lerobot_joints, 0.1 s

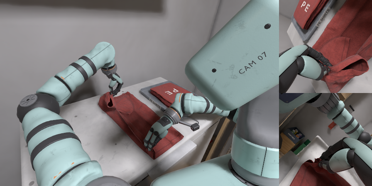R joints 76 45 -52 128 113 -53 -7, 332 66 43, -14 43 -89, -29 84 45, 0, tips 13 36 103, 18 46 105, 5 45 104. L joints 101 54 -54 81 125 -110 14, 617 154 101, 1 38 -92, -35 87 35, 0, tips 10 -43 100, 18 -46 105, 2 -48 104. Torso joints 119. Base. Camera 50 217 447, 81 -29 -51, -31 -95 5
{"right_j1.pos": 76.3, "right_j2.pos": 44.8, "right_j3.pos": -51.9, "right_j4.pos": 128.2, "right_j5.pos": 112.9, "right_j6.pos": -53.1, "right_j7.pos": -7.3, "right_grip.pos": 0, "right_thumb_x.pos": 13.0, "right_thumb_y.pos": 36.4, "right_thumb_z.pos": 103.3, "right_index_x.pos": 18.0, "right_index_y.pos": 45.8, "right_index_z.pos": 105.3, "right_middle_x.pos": 5.2, "right_middle_y.pos": 44.9, "right_middle_z.pos": 104.4, "left_j1.pos": 101.3, "left_j2.pos": 53.6, "left_j3.pos": -54.4, "left_j4.pos": 81.4, "left_j5.pos": 125.2, "left_j6.pos": -110.4, "left_j7.pos": 13.6, "left_grip.pos": 0, "left_thumb_x.pos": 10.0, "left_thumb_y.pos": -42.5, "left_thumb_z.pos": 100.2, "left_index_x.pos": 18.2, "left_index_y.pos": -46.2, "left_index_z.pos": 104.6, "left_middle_x.pos": 1.7, "left_middle_y.pos": -47.8, "left_middle_z.pos": 104.3, "t1.pos": 118.5, "forward.pos": 0.0, "left.pos": 0.0, "turn_left.pos": 0.0}

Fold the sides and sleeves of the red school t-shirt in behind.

{"right_j1.pos": 74.3, "right_j2.pos": 45.3, "right_j3.pos": -50.8, "right_j4.pos": 128.6, "right_j5.pos": 113.4, "right_j6.pos": -52.2, "right_j7.pos": -9.2, "right_grip.pos": 0, "right_thumb_x.pos": 18.1, "right_thumb_y.pos": 68.1, "right_thumb_z.pos": 83.1, "right_index_x.pos": 16.1, "right_index_y.pos": 22.2, "right_index_z.pos": 91.8, "right_middle_x.pos": 4.3, "right_middle_y.pos": 34.5, "right_middle_z.pos": 98.6, "left_j1.pos": 102.7, "left_j2.pos": 51.3, "left_j3.pos": -56.0, "left_j4.pos": 79.0, "left_j5.pos": 124.5, "left_j6.pos": -111.6, "left_j7.pos": 14.5, "left_grip.pos": 0, "left_thumb_x.pos": 17.2, "left_thumb_y.pos": -66.1, "left_thumb_z.pos": 85.0, "left_index_x.pos": 16.3, "left_index_y.pos": -24.8, "left_index_z.pos": 93.1, "left_middle_x.pos": 3.7, "left_middle_y.pos": -36.8, "left_middle_z.pos": 98.9, "t1.pos": 118.5, "forward.pos": 0.0, "left.pos": 0.0, "turn_left.pos": 0.0}
